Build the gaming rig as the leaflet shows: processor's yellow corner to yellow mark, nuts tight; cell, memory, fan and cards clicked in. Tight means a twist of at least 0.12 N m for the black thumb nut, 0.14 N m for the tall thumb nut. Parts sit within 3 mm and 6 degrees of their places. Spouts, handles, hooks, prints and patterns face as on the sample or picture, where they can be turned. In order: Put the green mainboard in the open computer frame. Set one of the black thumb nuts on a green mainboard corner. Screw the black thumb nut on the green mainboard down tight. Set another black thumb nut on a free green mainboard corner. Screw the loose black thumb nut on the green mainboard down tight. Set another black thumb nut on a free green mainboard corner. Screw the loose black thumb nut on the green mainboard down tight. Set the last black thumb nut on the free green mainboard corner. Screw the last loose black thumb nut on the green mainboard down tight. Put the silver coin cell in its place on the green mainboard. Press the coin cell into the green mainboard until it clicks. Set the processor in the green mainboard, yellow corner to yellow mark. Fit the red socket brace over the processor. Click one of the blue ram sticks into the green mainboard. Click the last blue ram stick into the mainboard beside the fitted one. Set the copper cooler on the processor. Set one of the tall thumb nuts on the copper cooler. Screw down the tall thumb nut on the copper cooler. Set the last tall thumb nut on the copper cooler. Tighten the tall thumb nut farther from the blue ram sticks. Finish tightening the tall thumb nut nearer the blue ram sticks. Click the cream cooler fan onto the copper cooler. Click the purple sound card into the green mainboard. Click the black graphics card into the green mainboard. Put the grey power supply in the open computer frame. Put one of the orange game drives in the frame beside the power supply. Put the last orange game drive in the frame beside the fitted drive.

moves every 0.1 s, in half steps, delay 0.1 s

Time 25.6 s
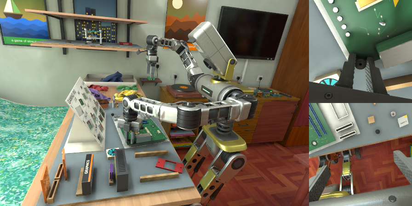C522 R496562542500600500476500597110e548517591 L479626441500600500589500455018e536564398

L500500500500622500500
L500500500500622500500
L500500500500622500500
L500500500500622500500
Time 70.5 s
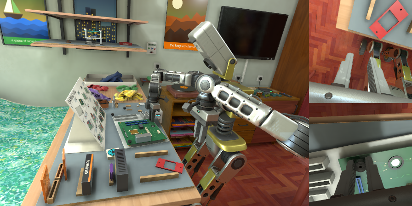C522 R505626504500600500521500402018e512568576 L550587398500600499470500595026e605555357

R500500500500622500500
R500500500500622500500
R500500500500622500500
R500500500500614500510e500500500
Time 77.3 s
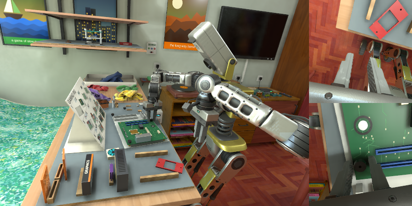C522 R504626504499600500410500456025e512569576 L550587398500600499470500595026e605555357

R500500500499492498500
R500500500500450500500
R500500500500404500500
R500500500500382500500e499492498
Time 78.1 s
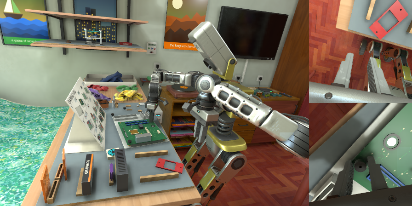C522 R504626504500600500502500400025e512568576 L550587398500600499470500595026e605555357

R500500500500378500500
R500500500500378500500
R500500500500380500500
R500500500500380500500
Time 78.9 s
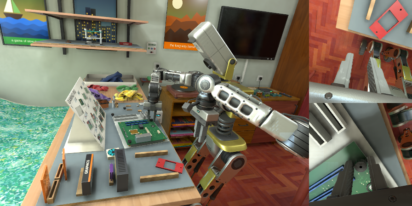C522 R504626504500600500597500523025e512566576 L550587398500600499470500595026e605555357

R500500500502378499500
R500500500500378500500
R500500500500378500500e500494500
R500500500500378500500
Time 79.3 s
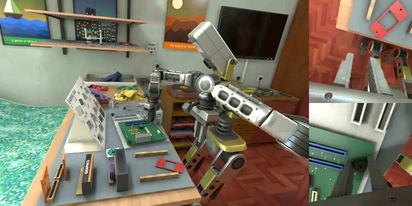C522 R504626504500600500542500591025e512565576 L550587398500600499470500595026e605555357

R500500500500378500500
R500500500500380500500
R500500500500380500500e499494498
R500500500502378499500
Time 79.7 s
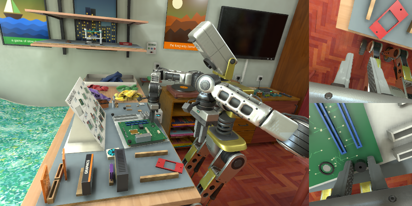C522 R504626504500600500456500590025e512564576 L550587398500600499470500595026e605555357

R500498500502386499500
R500500500500428500500
R500500500
R500500500500496500500
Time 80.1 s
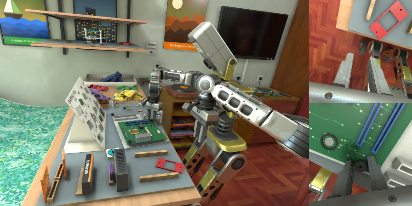C522 R504626504500600500410500544025e512564576 L550587398500600499470500595026e605555357

hold
hold
R500500500500500500475
hold
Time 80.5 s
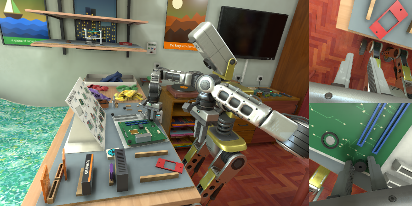C522 R504626504500600500410500544019e511564576 L550587398500600499470500595026e604555357

hold
hold
R500500500500508500500
R500500500500550500500
R500500500500596500500e499496498
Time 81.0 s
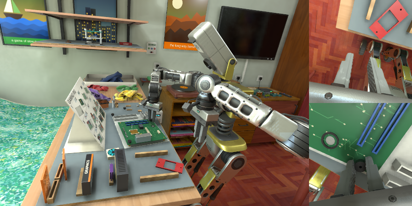C522 R504626504500600500413500549019e511564576 L550587398500600499470500595026e604555357

R500500500500616500500
R500500500500620500500
R500500500500622500500
R500500500500622500500
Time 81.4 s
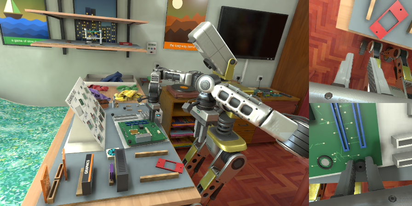C522 R504626504500600500479500598019e512565576 L550587398500600499470500595026e605555357

R500500500500622500500e500500500
R500500500500622500500
R500500500501622502500
R500500500501622502500
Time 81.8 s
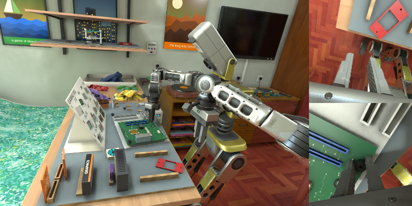C522 R504626505500600500564500577019e512565576 L550587398500600499470500595026e605555357

R500500500500622500500
R500500500500622500500e500500500
R500500500500622500500
R500500500501620502500
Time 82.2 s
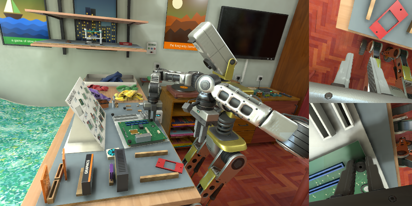C522 R504626505500600500600500498019e512566576 L550587398500600499470500595026e604555357

R500500500501620502500
R500500500501622502500
R500500500501622502500e499500498
R500500500501622502500
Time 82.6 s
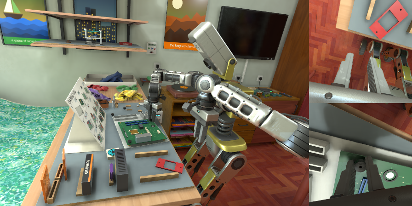C522 R505626505500600500561500421019e512567576 L550587398500600499470500595026e605555357

R500500500501622502500
R500500500501622502500
R500500500501622502500e499500498
R500500500500622500500
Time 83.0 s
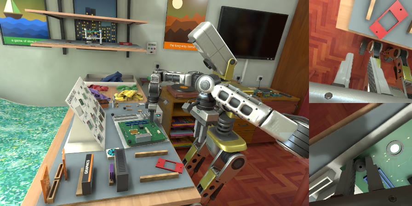C522 R505626504500600500476500403019e512568576 L550587398500600499470500595026e605555357

R500500500500622500500
R500500500500614500510
R500500500500572500507
hold
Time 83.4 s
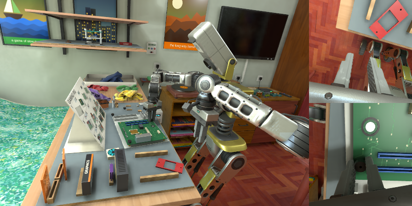C522 R505626504500600500412500452027e512570576 L550587398500600499470500595026e605555357

R498500501500504500500
R500500500500492500500
R500500500500450500500
R500500500500404500500e499492498
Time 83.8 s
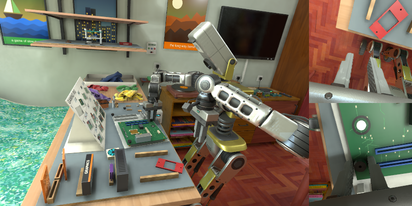C522 R504626504500600500413500451026e512570576 L550587398500600499470500595026e605555357

R500500500500382500500
R500500500500380500500
R500502500500378500500
R500500500500378500500e499490503
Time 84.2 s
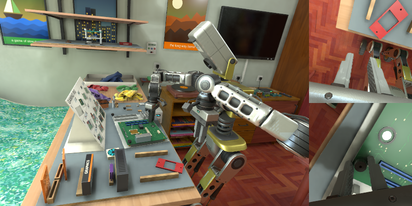C522 R504626505500600500479500402026e512568576 L550587398500600499470500595026e605555357

R500500500500378500500
R500498500500378500500
R500498500500378500500
R500500500500380500500
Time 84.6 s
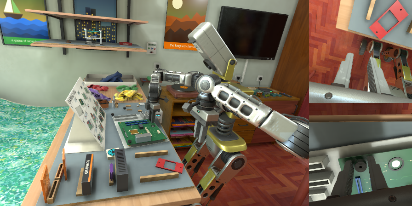C522 R504626504500600500564500423026e512567576 L550587398500600499470500595026e604555357

R500500500500380500500e500494500
R500500500500378500500
R500500500500378500500
R500502500502378499500
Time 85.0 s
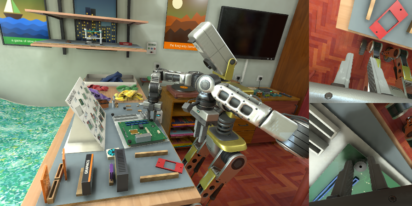C522 R504626504499600500600501501026e512566576 L550587398500600499470500595026e604555357

R500502500502378499500e498492501
R500500500500378500500
R500498500500378500500
R500498500500378500500
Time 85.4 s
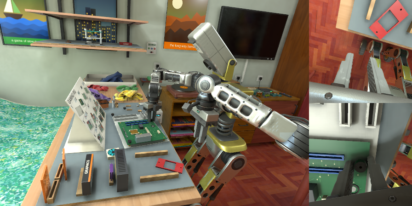C522 R504626504499600500561500579026e512565576 L550587398500600499470500595026e604556357

R500500500502378499500e498492496
R500502500502380499500
R500500500500380500500
R500502500499378498500
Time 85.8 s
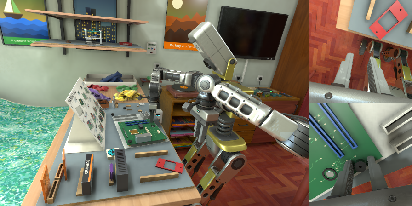C522 R504626504500600500477499597026e512564576 L550587398500600499470500595026e605555357

R500500500500378500500
R500500500500386500500e499492498
R500500500500428500500
R500500500500474500500
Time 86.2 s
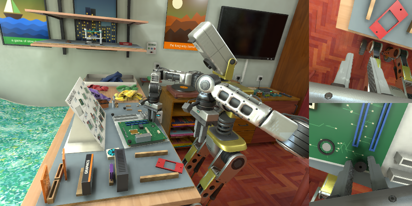C522 R504626504500600500412500548026e512564576 L550587398500600499470500595026e605555357

hold
hold
R500498500500500500474
hold
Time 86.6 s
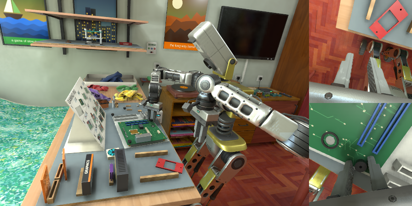C522 R505626505500600500410500544019e512564576 L550587398500600499470500595026e605555357

R500500500
hold
R500500500500526500500
R500500500500574500500
R500500500500610500500
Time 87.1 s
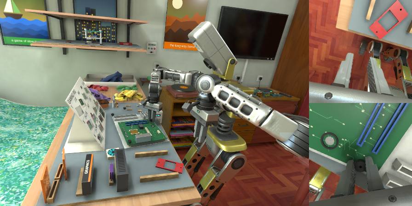C522 R505626504500600500417500556018e512564576 L550587398500600499470500595026e605555357

R500500500500620500500
R500500500500622500500e499500498
R500500500500622500500
R498500501500622500500
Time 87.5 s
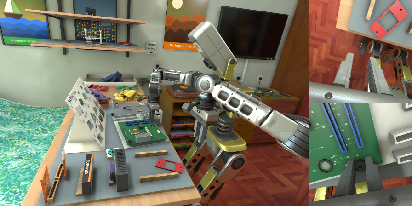C522 R505626504500600500491500600018e512565576 L550587398500600499470500595026e604555357

R498500501500622500500
R498500501500622500500
R498500501500622500500e500498500
R500500500500622500500
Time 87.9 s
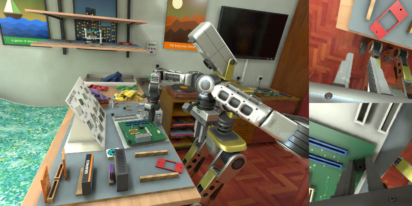C522 R505626504500600500572500569018e512566576 L550587398500600499470500595026e604555357

R500500500500622500500
R500500500500622500500
R500500500500620500500
R500500500500620500500e499498498
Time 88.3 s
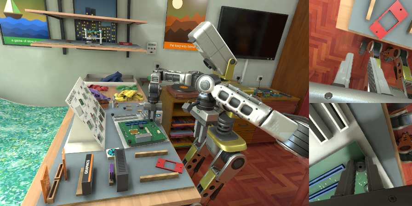C522 R505626504500600500599500487018e512567576 L550587398500600499470500595026e605555357

R500500500500622500500
R500500500500622500500
R500500500500622500500
R500500500500622500500
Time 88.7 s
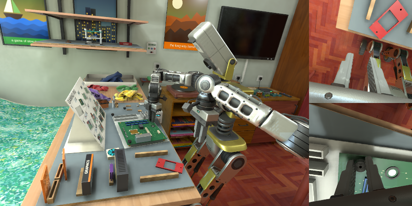C522 R504626504500600500552500415018e512568576 L550587398500600499470500595026e605555357

R500500500500622500500
R500500500500622500500e500500500
R500500500500622500500
R500500500500622500500
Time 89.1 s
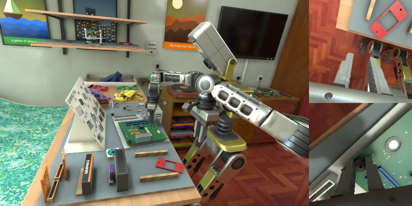C522 R504626504500600500465500406018e512568576 L550587398500600499470500595026e605555357

R500500500501622502500
R500500500501594502510
R500500500500546500507
hold
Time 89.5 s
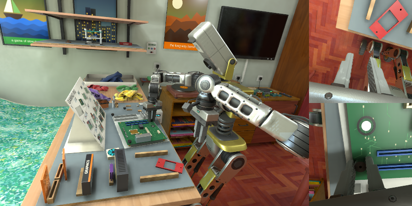C522 R504626504500600500411500455028e512570576 L550587398500600499470500595026e605555357

R500500500500502500500
R500500500500474500500e499494498
R500500500500428500500
R500500500500396500500
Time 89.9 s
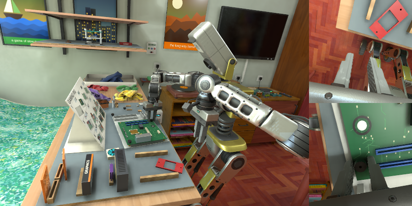C522 R504626504500600500417500444025e512569576 L550587398500600499470500595026e605555357

R500500500500386500500
R500500500500384500500e499488503
R500500500500382500500
R500500500500382500500
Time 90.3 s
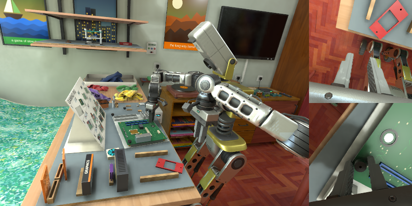C522 R504626504500600500486500401025e512568576 L550587398500600499470500595026e605555357

R500500500500384500500
R500500500500384500500
R500500500500384500500
R500500500500384500500e499490498
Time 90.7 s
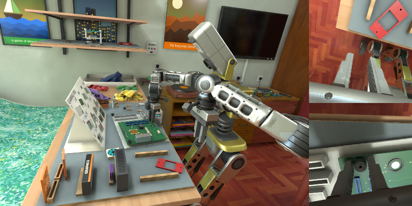C522 R504626504500600500566500425025e512568576 L550587398500600499470500595026e604555357

R500500500500382500500
R500500500500382500500
R500500500500384500500
R500500500500384500500
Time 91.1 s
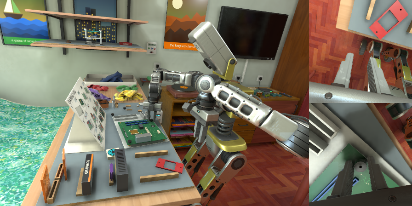C522 R504626504500600500600500501025e512566576 L550587398500600499470500595026e605555357

R500500500502384499500
R500500500502410499500e498492501
R500500500500454500500
hold
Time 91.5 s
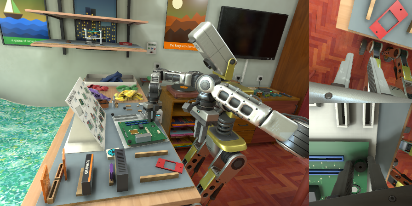C522 R504626504500600500575500567025e512565576 L550587398500600499470500595026e604556357

hold
hold
R500500500500500500475
hold
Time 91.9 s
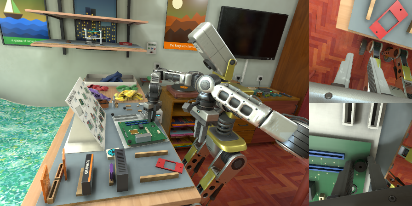C522 R505626504500600500573500568019e512565576 L550587398500600499470500595026e604556357

hold
hold
R500500500500528500500
R500500500500574500500
R500500500500608500500
